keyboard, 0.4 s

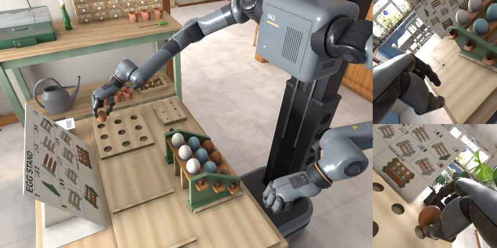R -378 713 950, -27 94 -21, -73 -34 -59, 23, tips 15 18 124, 26 72 125, 6 44 68, -13 40 60. L 231 658 446, -13 99 -3, 98 13 14, 10, tips 17 -27 123, 25 -64 125, 6 -44 75, -13 -40 66. Base. Camera 812, -1 63 77, 100 2 0

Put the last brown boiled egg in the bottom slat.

R> d72 r50 s29 q3 x15 index 0 -1 0 middle 0 0 -3 ring 0 1 -2 L> x1
